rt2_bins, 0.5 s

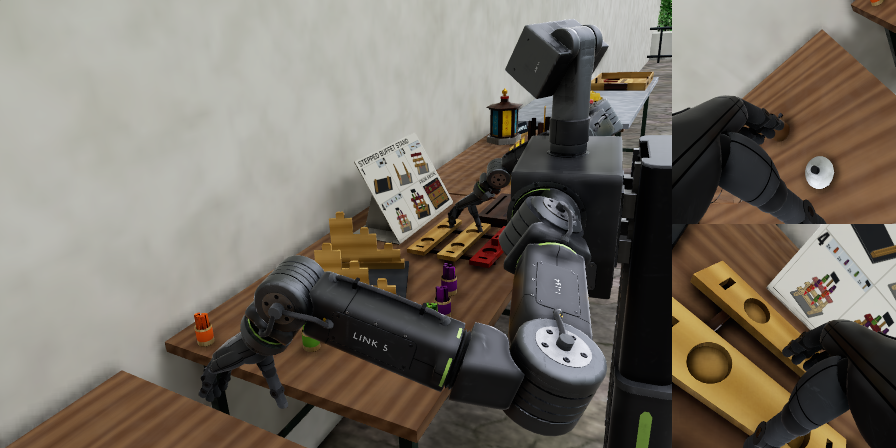R 360 -543 65, 0 0 -100, 99 -17 0, 80, tips 12 -7 104, 18 85 105, 4 86 105, -11 86 102, -23 85 87. L 400 549 251, 0 0 -100, -100 0 0, 81, tips 13 10 103, 18 -89 104, 3 -90 105, -11 -90 102, -24 -88 86. Base. Camera -9 1044 728, 43 -83 -36, -90 -42 -9

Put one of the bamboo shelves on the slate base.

0 128 129 127 128 128 128 2 128 128 128 128 128 128 128 128 128 128 128 128 128 128 128 128 128 128 128 128 128 0 128 128 128 128 128 128 128 128 128 128 128 128 128 128 128 128 128 128
